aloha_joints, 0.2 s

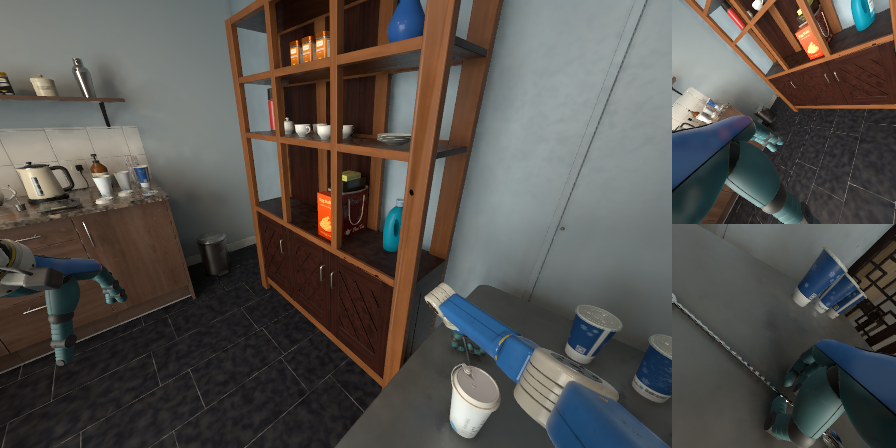R joints 46 43 -41 45 31 -96 121, 594 -510 -5, 0 0 -100, -44 -90 0, 9, tips 18 30 106, 18 64 107, 6 43 74. L joints 41 75 -6 125 73 -98 46, 498 290 368, 0 0 -100, -100 0 0, 96, tips 15 12 123, 21 -106 124, 4 -106 125. Torso joints 594. Base. Camera 143 -16 659, 90 -17 -40, -19 -98 0
[0.715, 1.308, -0.104, 2.175, 1.271, -1.708, 0.804, 1.00, 0.015, 0.012, 0.123, 0.021, -0.106, 0.124, 0.004, -0.106, 0.125, 0.808, 0.755, -0.723, 0.778, 0.549, -1.668, 2.107, 0.09, 0.018, 0.030, 0.106, 0.018, 0.064, 0.107, 0.006, 0.043, 0.074, 0.594, 0.000, 0.000, 0.000]

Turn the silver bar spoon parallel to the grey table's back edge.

[0.725, 1.303, -0.116, 2.170, 1.267, -1.711, 0.804, 1.00, 0.015, 0.012, 0.123, 0.021, -0.106, 0.124, 0.004, -0.106, 0.125, 0.814, 0.738, -0.727, 0.741, 0.546, -1.645, 2.099, 0.10, 0.018, 0.030, 0.106, 0.018, 0.064, 0.107, 0.006, 0.044, 0.074, 0.593, 0.000, 0.000, 0.000]
